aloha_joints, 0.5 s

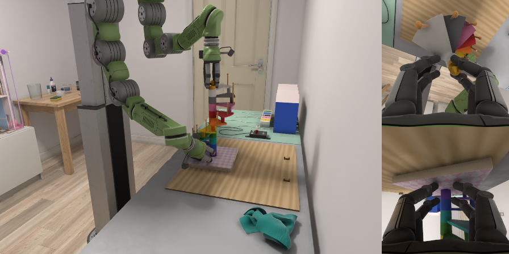R joints 23 -1 17 58 85 -105 -164, 467 -147 832, 20 76 -62, -97 26 0, 26, tips 18 -20 146, 18 22 145, -18 20 146, -18 -20 146. L joints -36 7 80 28 64 -153 -148, 473 -84 1124, 1 0 -100, 38 -92 0, 18, tips 19 17 144, 18 -17 145, -18 -19 145, -18 19 145. Torso joints 835. Base. Camera 762 -1157 1310, -32 89 -31, 94 33 -1
[-0.628, 0.120, 1.391, 0.495, 1.112, -2.667, -2.577, 0.14, 0.019, 0.017, 0.144, 0.018, -0.017, 0.145, -0.018, -0.019, 0.145, -0.018, 0.019, 0.145, 0.398, -0.018, 0.305, 1.019, 1.476, -1.835, -2.856, 0.21, 0.018, -0.020, 0.146, 0.018, 0.022, 0.145, -0.018, 0.020, 0.146, -0.018, -0.020, 0.146, 0.835, 0.000, 0.000, 0.000]

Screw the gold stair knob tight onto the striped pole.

[-0.633, 0.146, 1.411, 0.411, 1.046, -2.578, -2.298, 0.27, 0.019, 0.025, 0.147, 0.018, -0.024, 0.147, -0.018, -0.025, 0.147, -0.018, 0.025, 0.147, 0.395, -0.008, 0.288, 1.004, 1.469, -1.811, -2.883, 0.22, 0.019, -0.021, 0.147, 0.018, 0.021, 0.146, -0.018, 0.022, 0.146, -0.018, -0.022, 0.146, 0.834, 0.000, 0.000, 0.000]
